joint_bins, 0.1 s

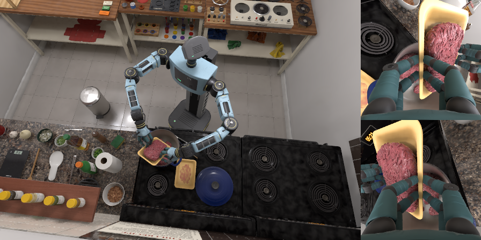R joints 94 19 -90 72 -87 46 -48, 643 56 214, 44 58 -69, 31 -82 -48, 2, tips 19 -10 129, 19 8 130, -19 8 130, -19 -10 130. L joints 94 52 -89 80 -66 52 -80, 642 193 214, 44 -58 -69, -31 -82 49, 2, tips 19 10 130, 19 -8 130, -19 -8 130, -19 10 130. Torso joints 766. Base. Camera 770 432 1490, -29 -22 -93, -58 81 -1

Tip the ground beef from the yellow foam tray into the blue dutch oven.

127 129 124 130 114 115 132 0 128 128 128 128 128 128 128 128 128 128 128 128 124 130 129 132 123 114 122 0 128 128 128 128 128 128 128 128 128 128 128 128 128 128 128 128
